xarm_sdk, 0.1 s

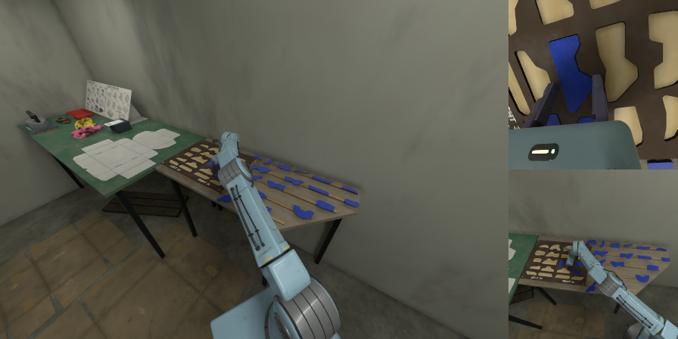R 849 -32 36, 43 26 -86, 52 -86 0, 54. Head -26 38. Camera 18 147 620, 71 -35 -62, -44 -90 0
arm.set_servo_cartesian([848.6, -32.3, 35.9, 180.0, -30.5, 31.2])
arm.set_gripper_position(642)
head.move(-26.1, 38.0)

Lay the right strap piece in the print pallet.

arm.set_servo_cartesian([847.7, -32.9, 44.9, 179.9, -30.5, 31.2])
